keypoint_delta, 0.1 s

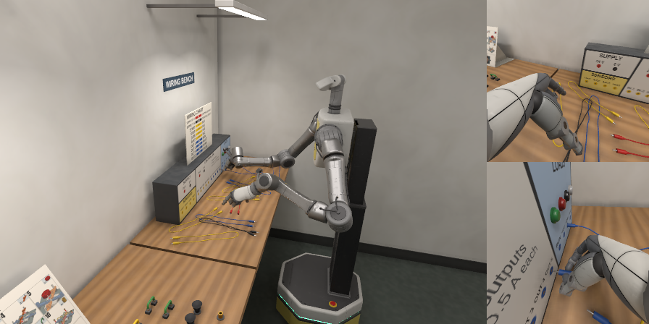R -120 878 2031, -58 81 5, 32 17 93, 0, tips 18 39 122, 20 61 124, 7 48 68, -11 46 61. L -22 748 1340, -21 80 56, 94 0 35, 73, tips 9 10 133, 17 -112 134, 7 -47 81, -10 -44 71. Base. Camera 932, 1 37 93, 100 -2 0

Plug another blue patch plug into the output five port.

R494500501500501496503503504t499505498i501496498m500501500r500499500 L500500500504500501496500498t500500500i500500501m500500500r500500501 B500500500
